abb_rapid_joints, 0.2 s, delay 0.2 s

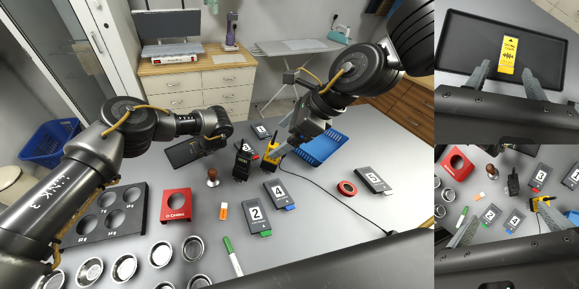R joints -20 138 33 143 -35 12 -52, 393 -241 1148, 27 29 -92, 79 -61 5, 110. L joints 89 -19 -116 62 -75 -25 14, 622 -41 897, 56 20 -80, 34 -94 0, 61. Torso joints 760. Base. Head -12 47. Camera 128 -17 1455, 66 -14 -74, -21 -98 0
T_ROB_R: MoveAbsJ [-19.8,138.0,33.2,143.5,-35.3,11.9,-51.5], vmax, fine, tool0;
T_ROB_R: g_MoveTo 110.0;
T_ROB_L: MoveAbsJ [89.0,-19.1,-116.4,61.6,-74.5,-24.7,13.9], vmax, fine, tool0;
T_ROB_L: g_MoveTo 61.1;
Set_torso [760.2];
Set_base [0.0,0.0,0.0];
Set_head [-12.0,47.5];

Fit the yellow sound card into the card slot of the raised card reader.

T_ROB_R: MoveAbsJ [-19.8,138.0,33.2,143.4,-35.3,11.9,-51.5], vmax, fine, tool0;
T_ROB_L: MoveAbsJ [88.4,-19.1,-116.8,61.2,-74.0,-25.1,13.7], vmax, fine, tool0;
T_ROB_L: g_MoveTo 58.0;
